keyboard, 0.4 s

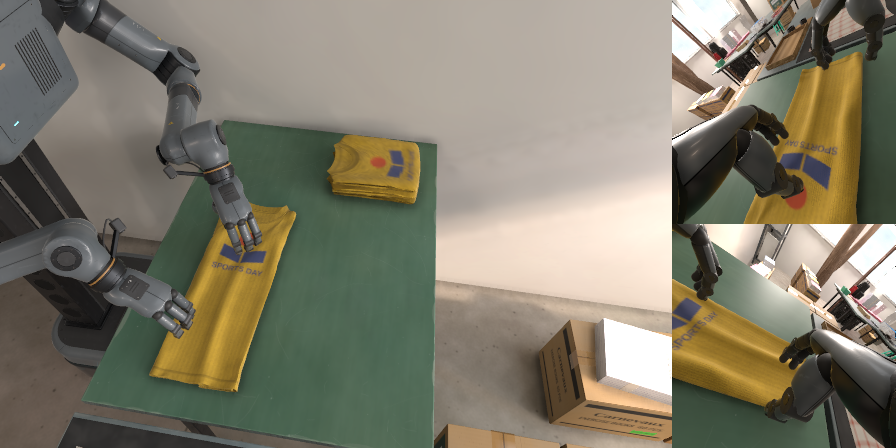R -316 778 400, 6 100 3, 93 -4 -36, 61, tips 16 8 123, 27 85 125, 6 85 124, -16 85 121. L -215 775 589, -1 100 -1, -55 0 84, 61, tips 17 -8 124, 27 -85 124, 6 -85 124, -16 -85 121. Base. Camera 858, 1 78 63, 100 -2 0

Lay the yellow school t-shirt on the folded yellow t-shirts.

R> d6 f2 w29 i1 e14 l1 L> d15 f1 s20 e10 x1
